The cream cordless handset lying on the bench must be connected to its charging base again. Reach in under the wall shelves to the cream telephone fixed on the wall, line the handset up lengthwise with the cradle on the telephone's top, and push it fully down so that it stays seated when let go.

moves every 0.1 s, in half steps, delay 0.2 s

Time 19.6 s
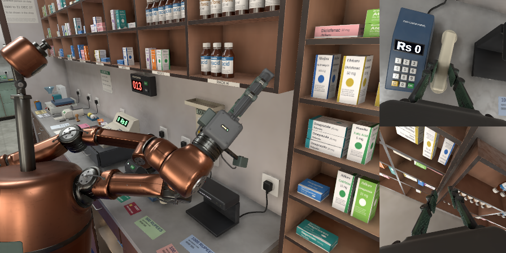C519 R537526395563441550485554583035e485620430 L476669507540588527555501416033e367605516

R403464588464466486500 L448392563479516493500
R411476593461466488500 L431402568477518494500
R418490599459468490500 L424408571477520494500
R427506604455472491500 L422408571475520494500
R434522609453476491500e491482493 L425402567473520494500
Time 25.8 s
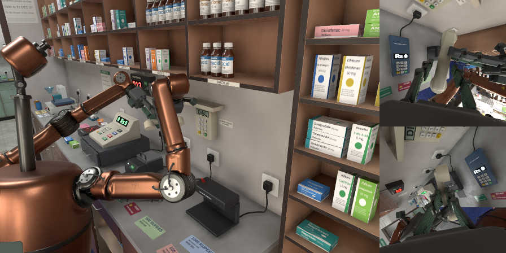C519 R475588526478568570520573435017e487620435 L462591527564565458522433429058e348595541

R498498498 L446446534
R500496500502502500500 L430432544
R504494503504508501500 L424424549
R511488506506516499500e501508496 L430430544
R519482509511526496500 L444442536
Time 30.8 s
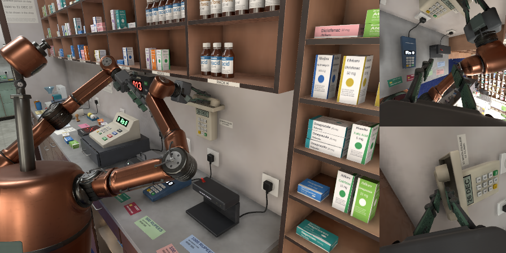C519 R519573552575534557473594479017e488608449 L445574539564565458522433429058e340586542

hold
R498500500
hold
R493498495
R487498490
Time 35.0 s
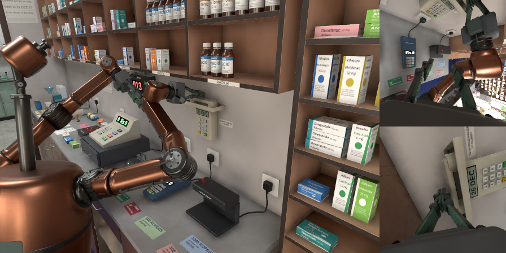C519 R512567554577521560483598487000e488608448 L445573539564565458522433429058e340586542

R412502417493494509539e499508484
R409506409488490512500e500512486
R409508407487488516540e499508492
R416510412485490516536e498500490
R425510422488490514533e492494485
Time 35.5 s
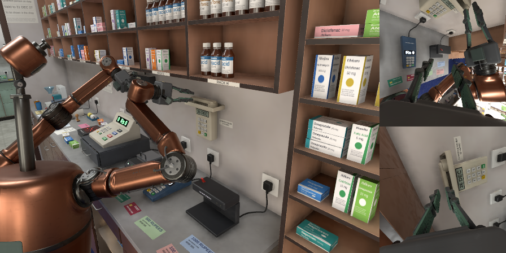C519 R495567538573527562479596482027e488609445 L445573539564565458522433429058e340586542

R441508436488492510500e491490480
R457506453491494509500e489488480
R474504472
hold
hold
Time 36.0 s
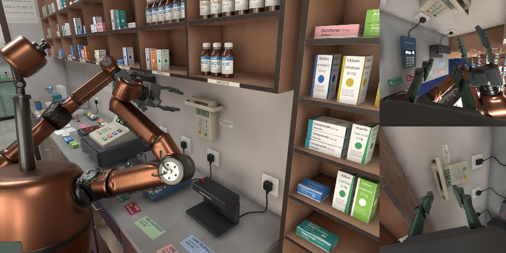C519 R484569526568536564474593475060e486608441 L445573539564565458522433429058e340586542

hold
hold
hold
hold
hold
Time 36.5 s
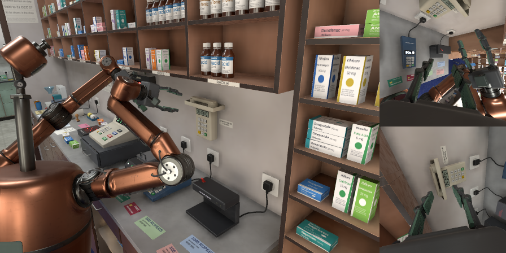C519 R483569526567537564473593474060e486607441 L445574539564565458522433429058e340586542

hold
hold
hold
hold
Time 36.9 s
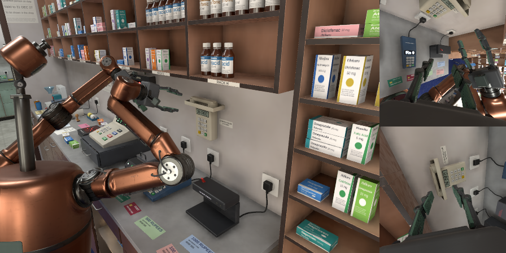C519 R483569526567537564473593474060e486607441 L445574539564565458522433429058e340586542

R498498500
done
